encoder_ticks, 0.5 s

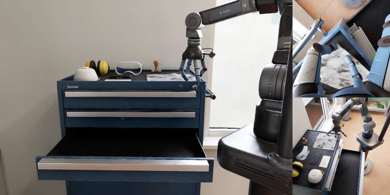R joints 85 34 92 107 142 -75 149, 438 -105 312, 5 -4 -100, 66 75 0, 33, tips 0 -25 146, 115 0 129, 0 24 146, -114 0 129. Camera -220 805 476, 71 -67 -23, -68 -73 0
3012,2439,3093,3271,3658,1197,3738,33,0,-25,146,115,0,129,0,24,146,-114,0,129

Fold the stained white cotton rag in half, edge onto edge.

3009,2440,3088,3276,3656,1203,3741,5,0,-12,141,108,0,134,0,7,139,-109,0,134
